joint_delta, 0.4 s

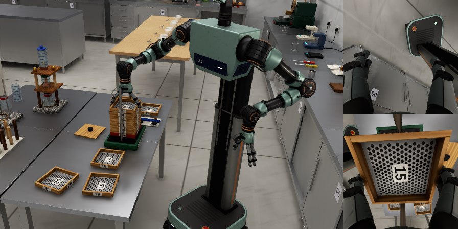R joints -15 57 113 54 -88 69, 357 -428 233, -1 0 -100, 64 -76 0, 126, tips 0 -84 140, 12 80 142, -12 81 142. L joints -59 23 137 12 -77 92, 123 281 163, 0 0 -100, -27 -96 0, 126, tips 0 75 145, 12 -74 147, -12 -74 147. Torso joints 846. Base. Camera 1341 1066 1085, -60 -66 -45, -75 66 4

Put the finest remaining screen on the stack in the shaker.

R500491495492500494500t500529510i500475508m500476508 B500500500
